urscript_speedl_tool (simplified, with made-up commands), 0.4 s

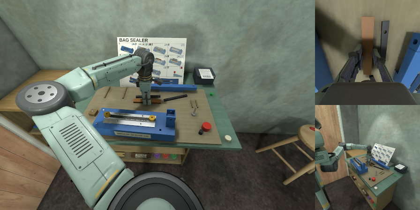R -59 489 505, 0 100 0, 4 0 100, 26. Base. Camera 520, 0 73 69, 100 0 0

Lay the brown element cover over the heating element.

speedl(in_tool([0.009, -0.031, -0.090, 0.00, 0.00, 0.00]), a=5)
rq_move(204)
set_base([0.000, 0.000, 0.000])
